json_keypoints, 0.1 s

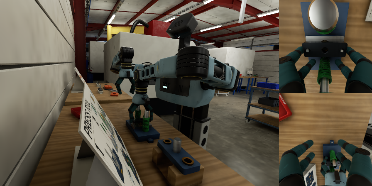R 280 -218 1059, -1 0 -100, -95 32 1, 57, tips 18 -36 131, 19 37 131, -19 37 131, -19 -37 131. L 292 -63 944, 0 0 -100, 95 -32 0, 94, tips 19 54 131, 19 -57 130, -19 -33 132, -19 33 132. Base. Camera 758 480 1220, -63 -75 -19, -77 63 5
{"right": {"points": [281.1, -217.8, 1179.0, 316.7, -229.9, 1058.7, 243.7, -205.2, 1059.3], "thumb": [18.2, -36.4, 130.6], "index": [18.6, 36.9, 130.9], "middle": [-18.6, 36.8, 130.9], "ring": [-18.6, -36.6, 131.1]}, "left": {"points": [292.2, -63.2, 1064.0, 346.4, -81.2, 944.0, 238.1, -45.0, 944.0], "thumb": [18.6, 53.5, 130.8], "index": [18.6, -56.9, 130.1], "middle": [-18.6, -33.5, 131.9], "ring": [-18.6, 33.1, 132.0]}, "base": [0.0, 0.0, 0.000]}

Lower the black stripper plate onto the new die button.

{"right": {"points": [281.2, -217.6, 1179.0, 317.0, -229.9, 1058.7, 243.5, -205.0, 1059.3], "thumb": [18.2, -36.6, 130.6], "index": [18.6, 37.3, 130.9], "middle": [-18.6, 36.7, 130.8], "ring": [-18.6, -36.4, 130.9]}, "left": {"points": [292.1, -62.7, 1063.1, 348.8, -82.0, 943.1, 235.3, -44.0, 943.1], "thumb": [18.6, 57.5, 130.8], "index": [18.6, -59.9, 130.1], "middle": [-18.6, -38.4, 131.9], "ring": [-18.6, 38.1, 132.0]}, "base": [0.0, 0.1, 0.000]}
